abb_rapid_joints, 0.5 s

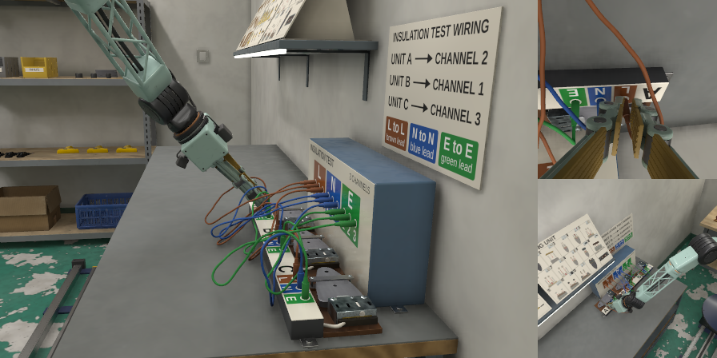R joints -59 65 69 -69 30 121, 755 894 70, 65 18 -74, 0 97 24, 11. Torso joints 158. Base. Camera 618 -262 404, 14 96 -24, 99 -14 1
MoveAbsJ [-58.7,65.3,69.3,-68.7,29.6,121.0], vmax, fine, tool0;
g_MoveTo 10.6;
Set_torso [157.6];
Set_base [0.0,0.0,0.0];

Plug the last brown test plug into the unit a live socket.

MoveAbsJ [-58.5,65.8,68.9,-67.5,29.1,119.9], vmax, fine, tool0;
g_MoveTo 0.0;
Set_base [0.0,0.1,0.0];
